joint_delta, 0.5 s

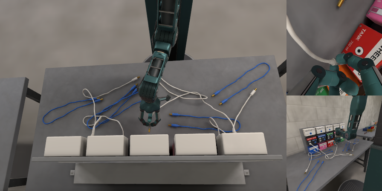R joints 18 8 92 -2 -104 -12, 487 -124 831, 59 -9 -81, 80 -8 59, 20, tips 0 29 106, 11 6 152, -12 7 152. Torso joints 745. Base. Camera 685 -52 1799, -33 -10 -94, 2 99 -11

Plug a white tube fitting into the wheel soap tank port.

R475569374507541475497t500500500i479488486m520488487 B500500500
